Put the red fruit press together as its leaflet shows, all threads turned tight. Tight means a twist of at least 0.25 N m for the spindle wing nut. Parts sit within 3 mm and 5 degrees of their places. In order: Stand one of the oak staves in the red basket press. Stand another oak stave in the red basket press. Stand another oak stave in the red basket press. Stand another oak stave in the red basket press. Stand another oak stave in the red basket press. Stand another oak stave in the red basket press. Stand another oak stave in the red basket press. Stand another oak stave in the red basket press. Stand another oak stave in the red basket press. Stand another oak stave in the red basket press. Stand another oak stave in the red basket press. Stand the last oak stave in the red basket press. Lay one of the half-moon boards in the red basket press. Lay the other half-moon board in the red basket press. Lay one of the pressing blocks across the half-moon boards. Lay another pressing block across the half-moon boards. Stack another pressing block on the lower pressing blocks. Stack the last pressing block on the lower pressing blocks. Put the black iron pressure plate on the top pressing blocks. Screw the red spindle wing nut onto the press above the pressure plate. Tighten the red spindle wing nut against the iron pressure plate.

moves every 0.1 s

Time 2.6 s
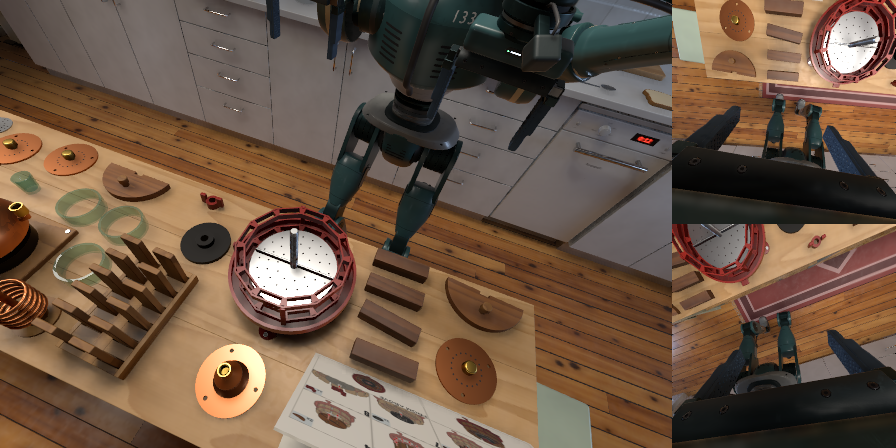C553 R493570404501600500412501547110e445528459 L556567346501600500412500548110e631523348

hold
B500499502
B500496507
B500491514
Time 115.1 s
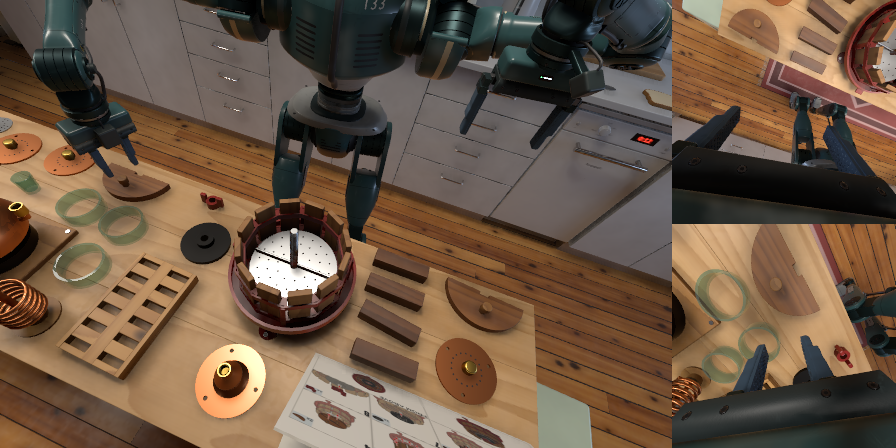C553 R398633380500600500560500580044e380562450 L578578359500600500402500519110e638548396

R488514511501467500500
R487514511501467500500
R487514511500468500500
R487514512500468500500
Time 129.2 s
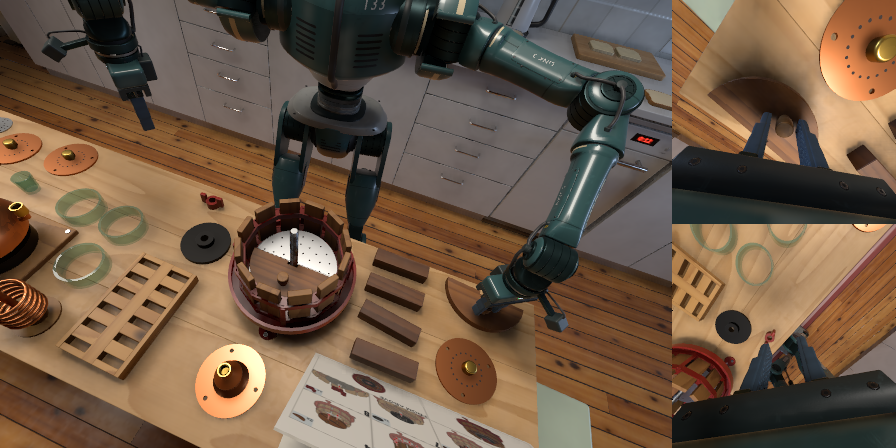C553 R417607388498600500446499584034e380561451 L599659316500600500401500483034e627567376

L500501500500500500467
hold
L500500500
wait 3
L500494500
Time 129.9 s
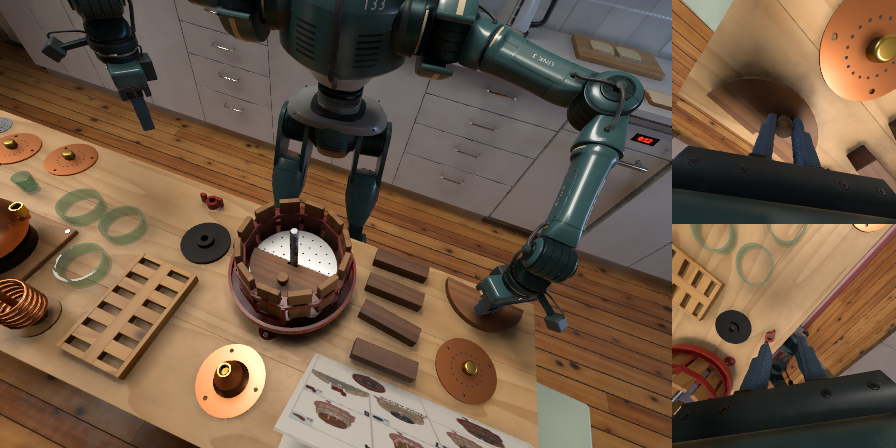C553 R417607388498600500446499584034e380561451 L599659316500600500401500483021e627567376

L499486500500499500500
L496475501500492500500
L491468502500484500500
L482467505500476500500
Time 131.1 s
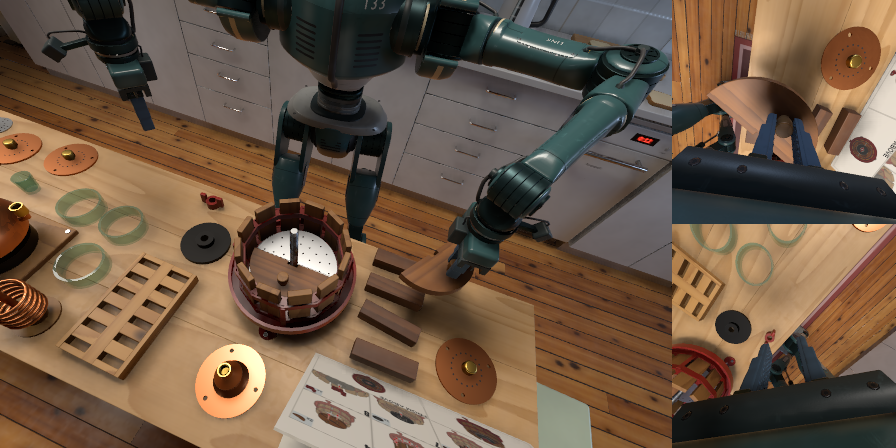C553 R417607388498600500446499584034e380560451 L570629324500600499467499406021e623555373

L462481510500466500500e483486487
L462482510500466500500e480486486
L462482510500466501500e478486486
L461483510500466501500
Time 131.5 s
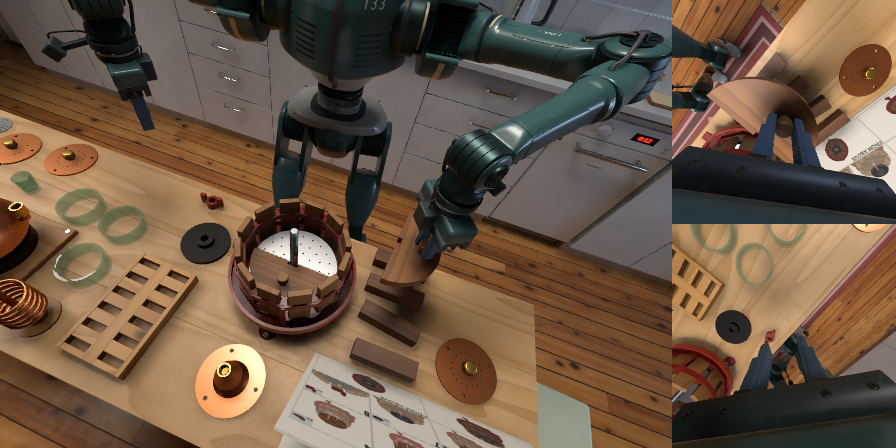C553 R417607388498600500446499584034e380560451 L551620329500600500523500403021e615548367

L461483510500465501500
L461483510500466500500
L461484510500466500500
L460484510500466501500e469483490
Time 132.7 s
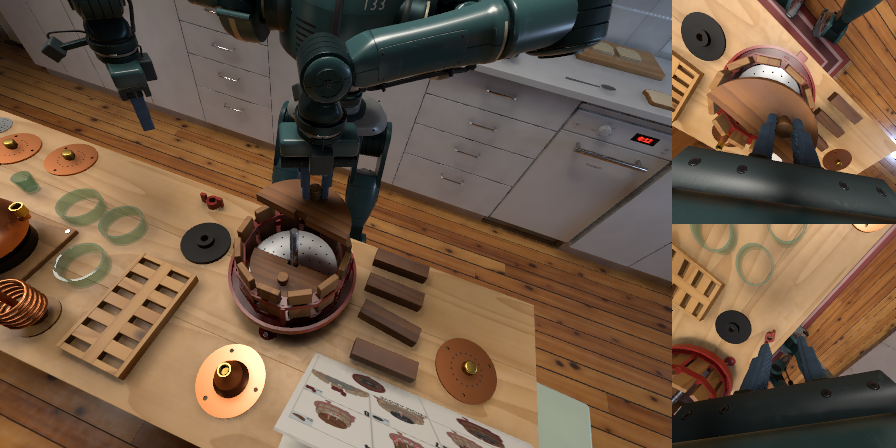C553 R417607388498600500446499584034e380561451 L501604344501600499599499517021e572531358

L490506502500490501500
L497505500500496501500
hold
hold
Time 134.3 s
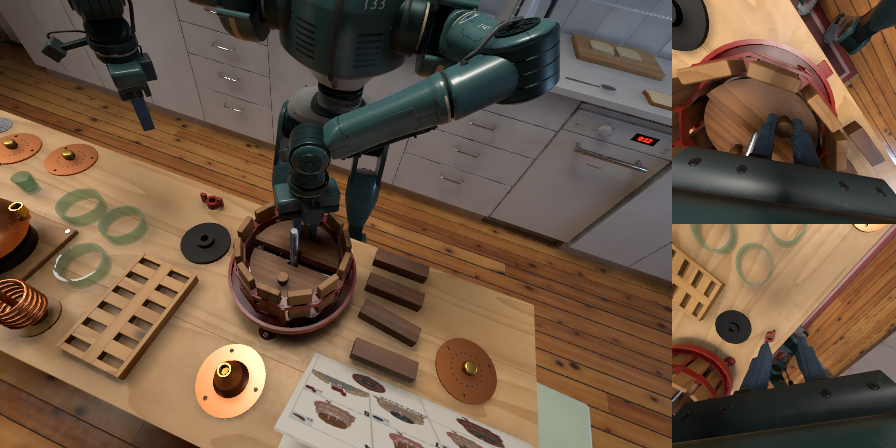C553 R417607388498600500446499584034e380560451 L499637345500600499596500527021e565545353

L500516500
L500511500
L500508500
L499504498
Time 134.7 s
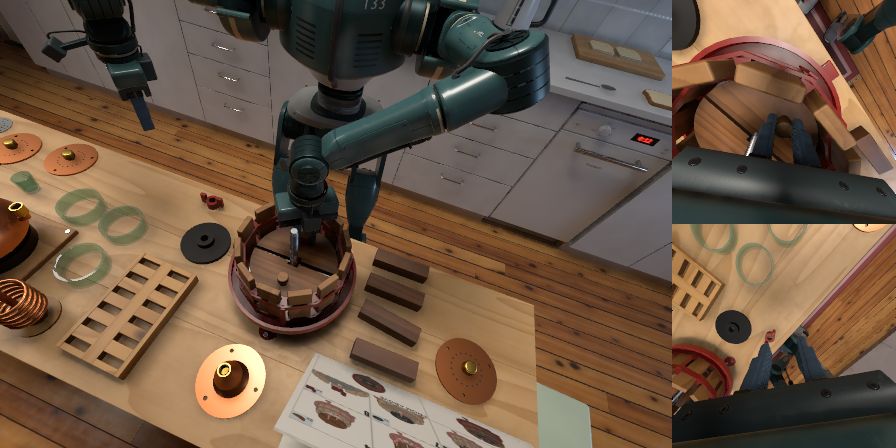C553 R417607388498600500446499584034e380560451 L499642345500600499596500527021e564548352

L499502498
hold
L500501499
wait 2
L500502499500500500513
hold
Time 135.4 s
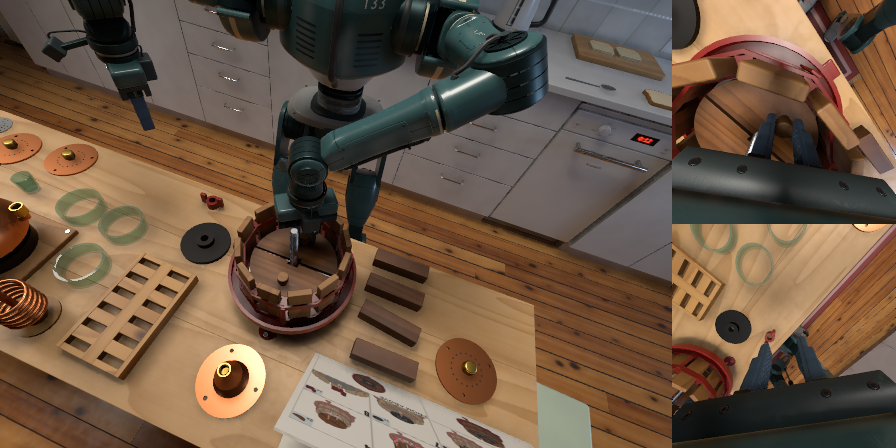C553 R417607388498600500446499584034e380560451 L499642345501600499596500527027e563548352

hold
hold
L500496501
L500490500
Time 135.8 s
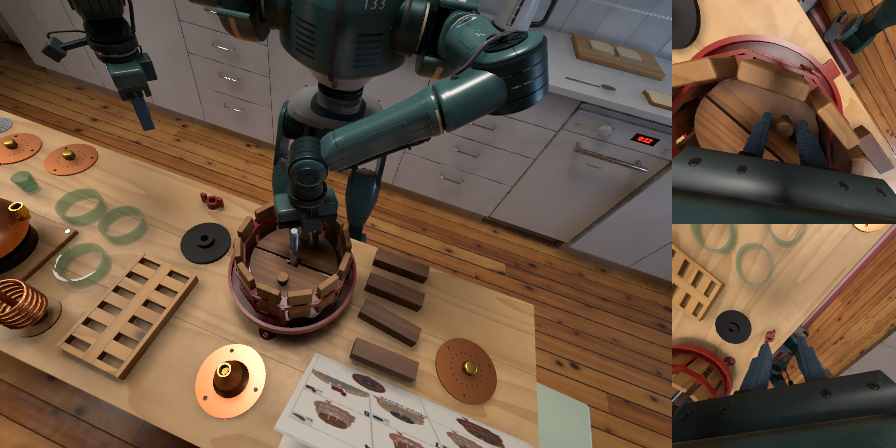C553 R417607388498600500446499584034e380560451 L499642345501600499596500527034e563548352

L500480500500499500520
L500469500
L504459500499495500500
L510454500498488499500e513468511
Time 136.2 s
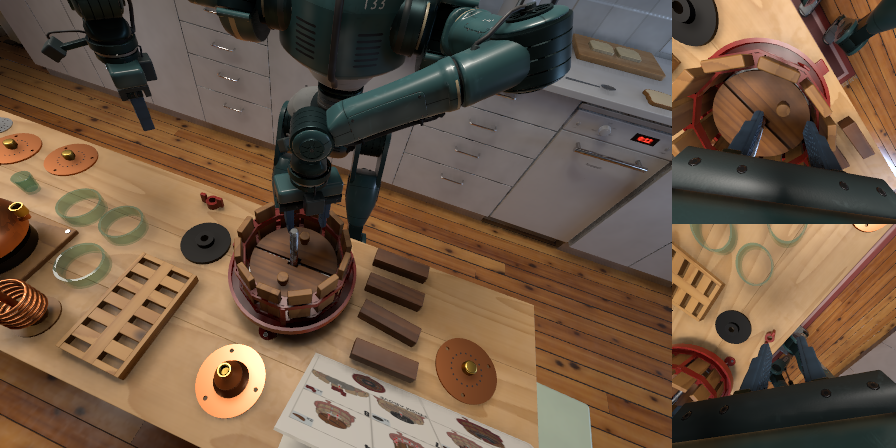C553 R417607388498600500446499584034e380560451 L500626344501600497595500533054e567541354

L520459500497484498500
L532471501497484498500
R500500500 L543486501498483499500
L549500501498483498500
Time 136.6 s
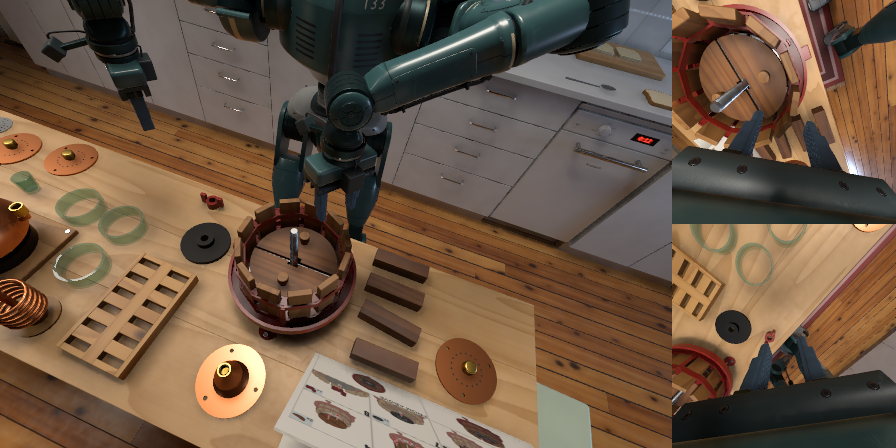C553 R417607388498600500446499584034e380560451 L515616344504600494583500555054e579530359

L548512501497483497500
L547520501497482497500e531506506
L545525501498483497500e535522501
L542530501498483497500e537535498
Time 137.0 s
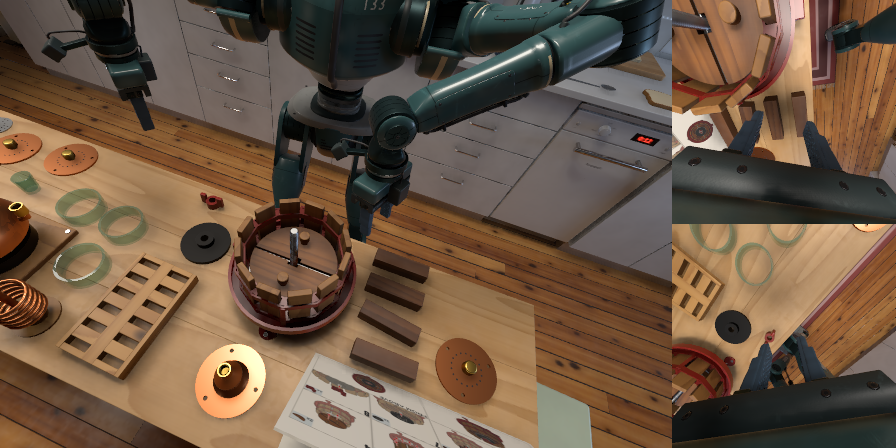C553 R417607388498600500446499584034e380561451 L533623344509599491568500573054e594534362

L538535501498483497500e534541498
L534539501498483497500e526540499
L529540501498483497500e518540499
L521539501499485496500e512539498
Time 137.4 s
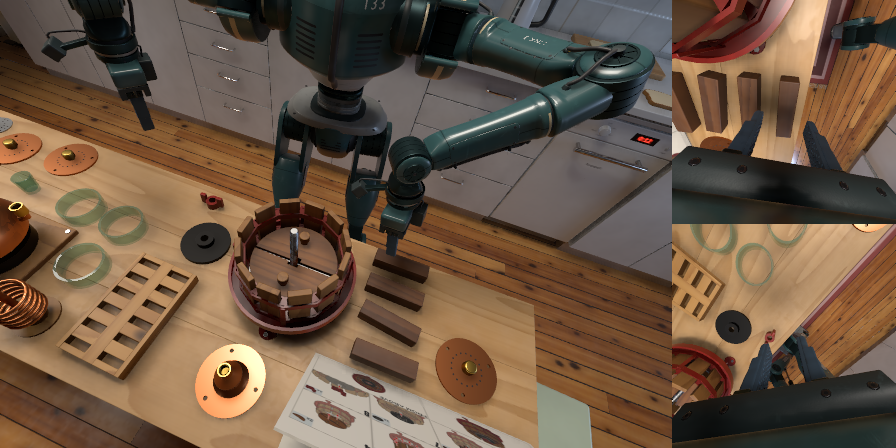C553 R417607388498600500446499584034e380560451 L548640345515598492547500588054e606551361

L513533500499488497500e506532498
L506523500499492498500
L502512500499496499500
hold
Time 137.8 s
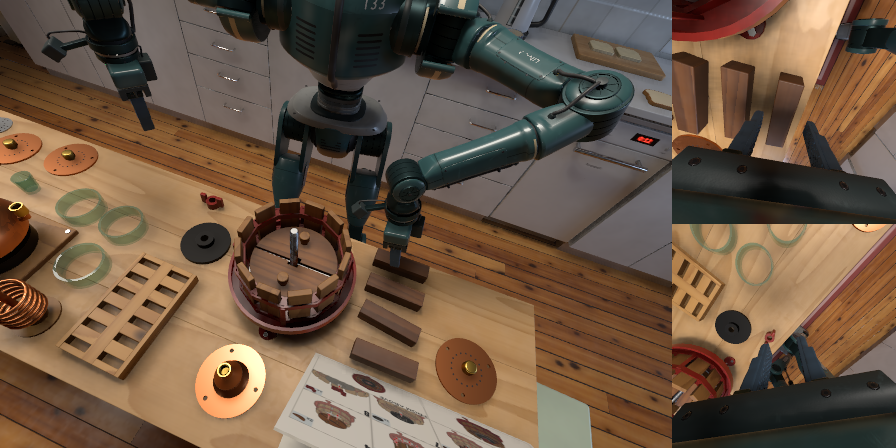C553 R417607388498600500446499584034e380560451 L552650345520598493535500594054e607561360

L500501500
hold
hold
L498504500
L497510500
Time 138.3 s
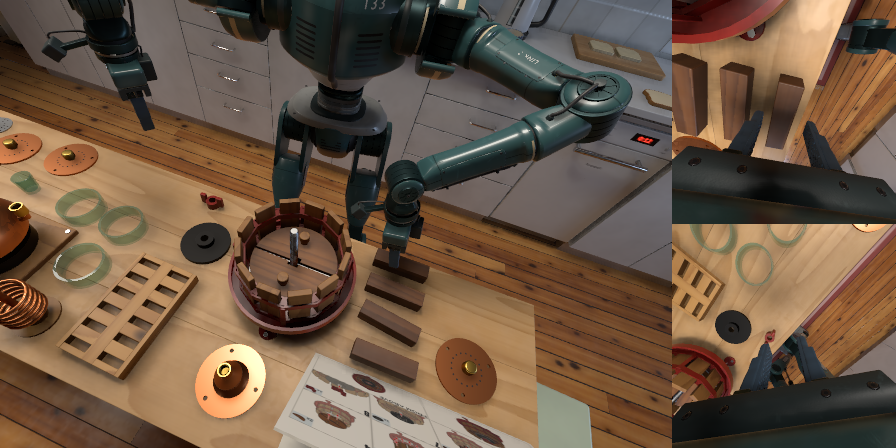C553 R417607388498600500446499584034e380560451 L551652345520598493535500594054e606561360

L497518500e496515497
Re500500500 L498522500e499521499
L500519500
L500513499500500500460
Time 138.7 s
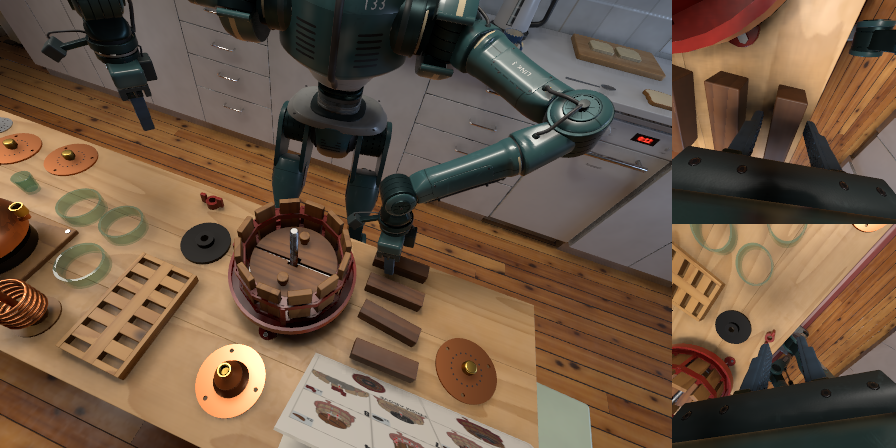C553 R417607388498600500446499584034e380560451 L551660345520598493535500594054e605568359

L500506500500500500460
L500502500500500500460
L500501500500500500460
L500500500500500500465
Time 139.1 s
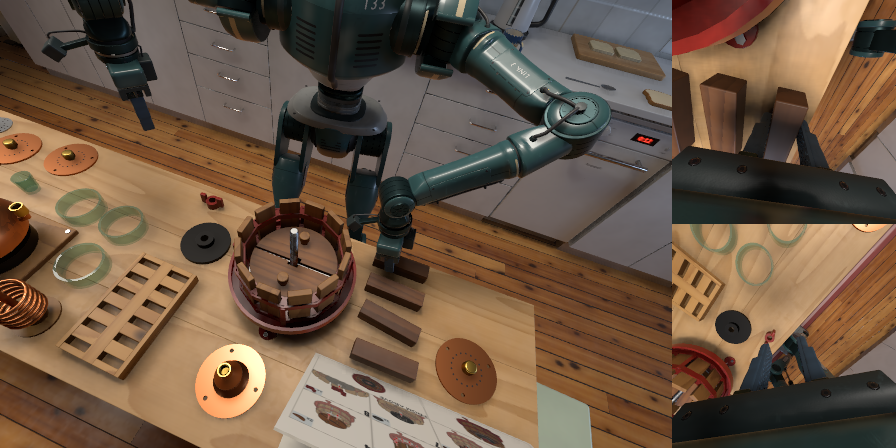C553 R417607388498600500446499584034e380560451 L551661345520598493535500594034e604569359

hold
hold
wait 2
L500494500500502500500
L499485500500506500500
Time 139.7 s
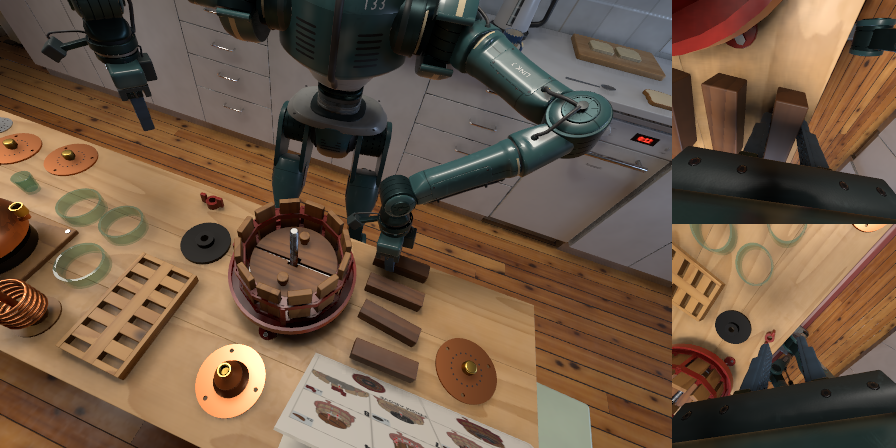C553 R417607388498600500446499584034e380560451 L551660345519598493537500593033e605569359

L498472499500513500500
L495462498500521500500
L491455497500526500500
L486452496500528500500e503472504
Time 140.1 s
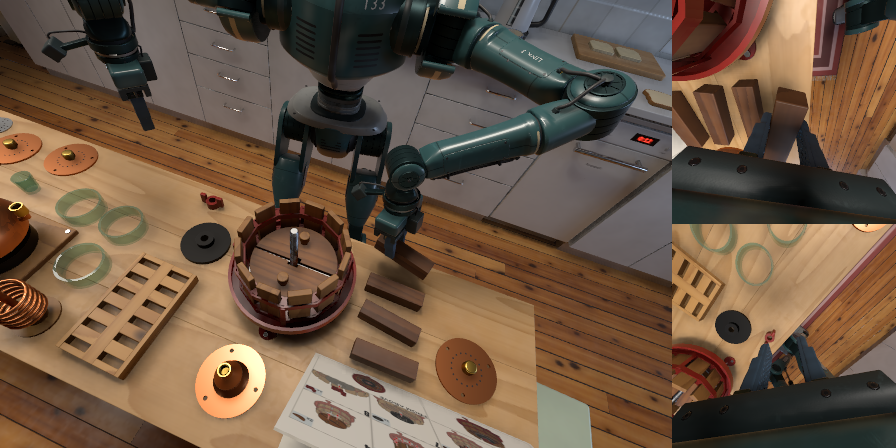C553 R417607388498600500446499584034e380560451 L549645344516598487561500579033e608561361

L481451495500529500500e497472502
L475454494500530499500e492475499
L470458493500530499500e485479496
L464462492500530500500e481480495
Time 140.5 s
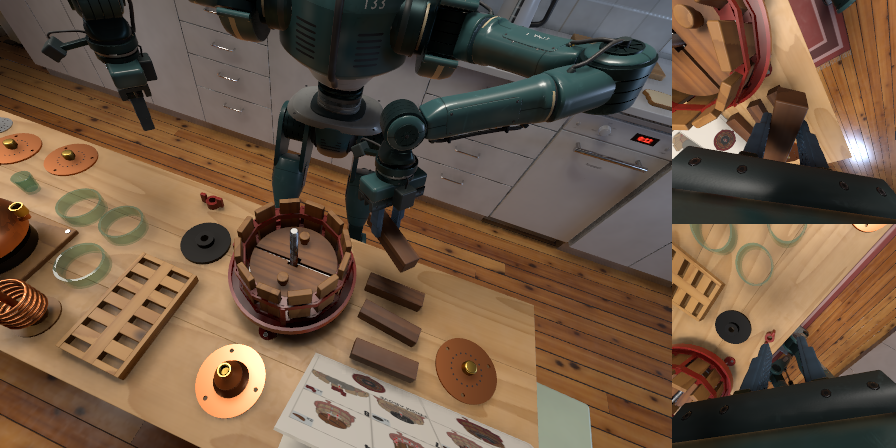C553 R417607388498600500446499584034e380560451 L536623341508598481592500539033e605549360

L459468490500530500500e475485492
L455474490500530500500e470490490
L451484489500530500500e466495488
L450495489500529500500e464500488
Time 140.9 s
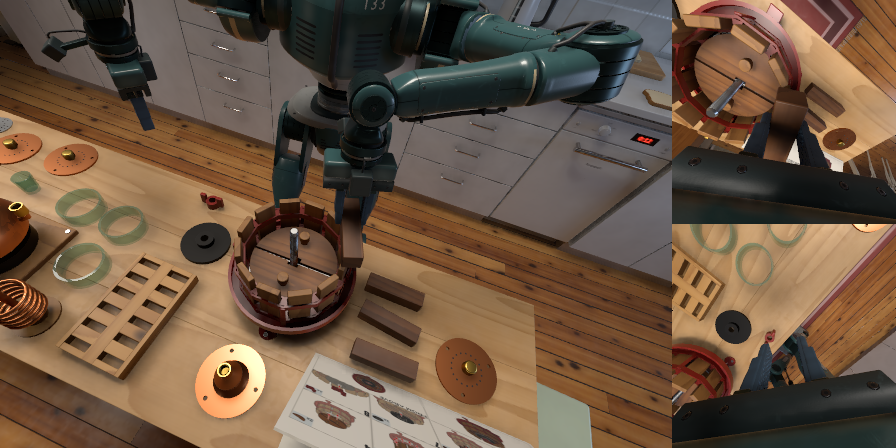C553 R417607388498600500446499584034e380560451 L516614337500598480600499495033e592544357

L458510491500527500500
L470523493499523501500
L485533495499515501500
L496538498500508500500
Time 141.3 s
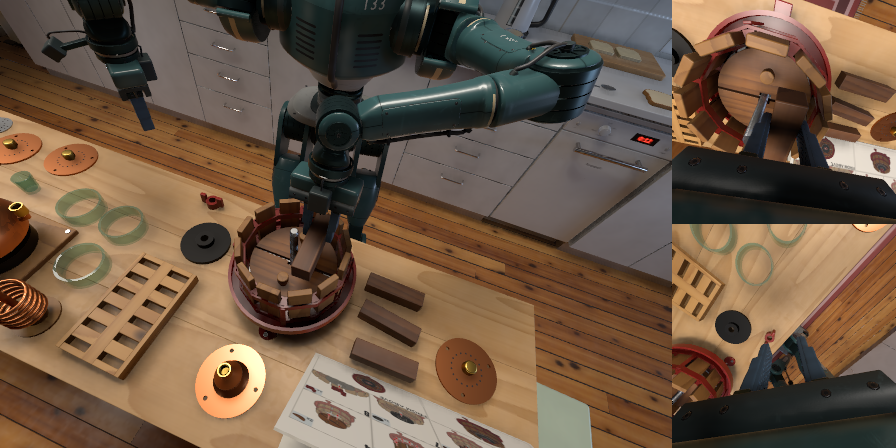C553 R417607388498600500446499584034e380560451 L505622335494598481595499467033e581550353

L500531500
L500520500
L501509500
hold
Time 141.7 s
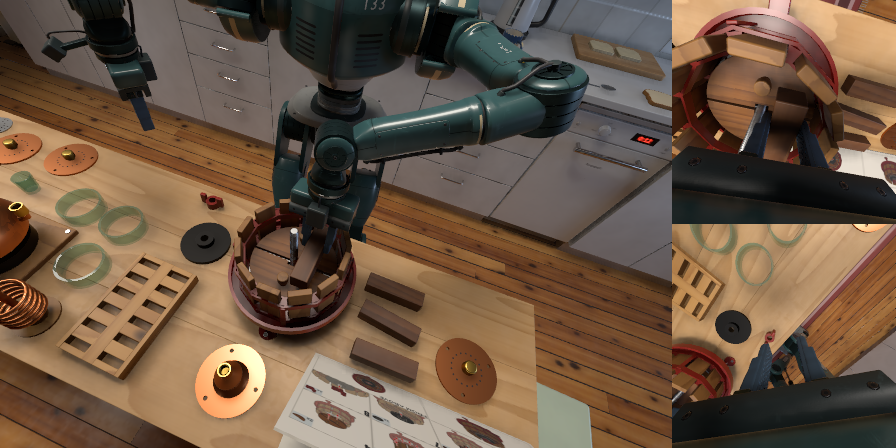C553 R417607388498600500446499584034e380561451 L505632335493598481594499465033e580555352

hold
L500500500
hold
L499505500499500501500
L498510500498500502500
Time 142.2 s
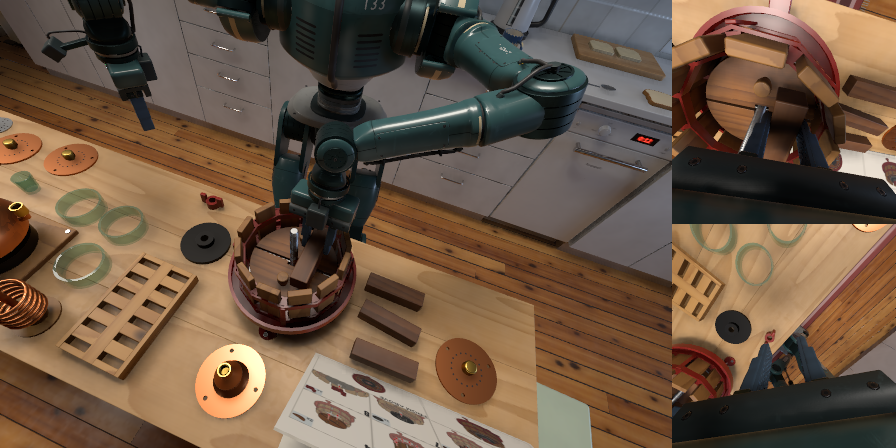C553 R417607388498600500446499584034e380561451 L504633335492598480594500465033e580556352

L499514500
L500516500
L500514500
L500510500
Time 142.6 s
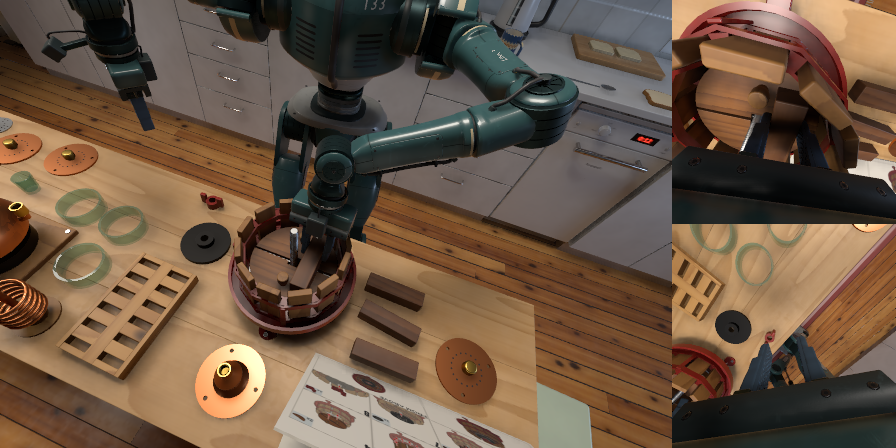C553 R417607388498600500446499584034e380561451 L504639335492598480594501465034e580560351

L500505500
hold
hold
R500500500 L500503501500500500510
L500503501500500500509
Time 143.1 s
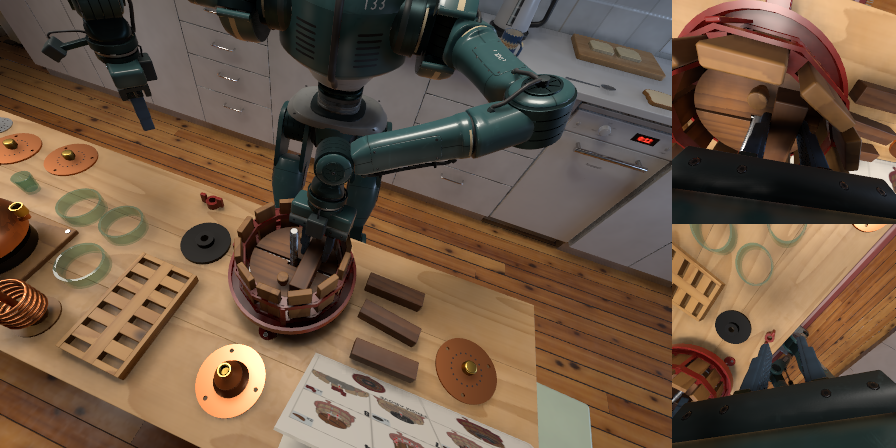C553 R417607388498600500446499584034e380561451 L504640335492598480594500465034e579560351

hold
hold
L500496500
L500490500
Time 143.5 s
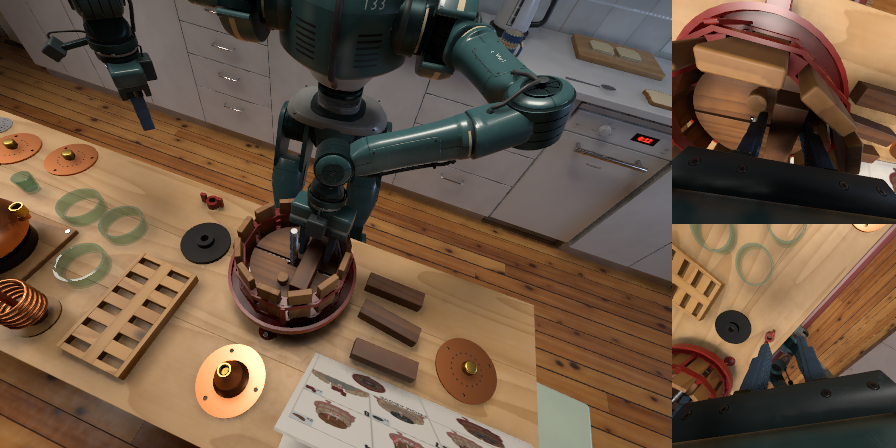C553 R417607388498600500446499584034e380561451 L504640335492598480594500465043e579560351

L500479500500500500512
L500466500e504479503
L500456500
L500451500500499500500
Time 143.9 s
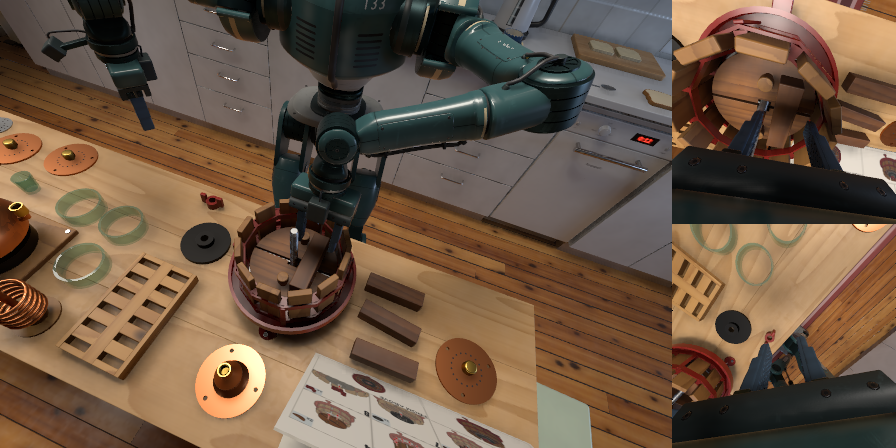C553 R417607388498600500446499584034e380560451 L504626335492598479594500465055e581552352

L506455499500493500500
L516464498500483500500
L529479496501475500500
L541496493501470500500
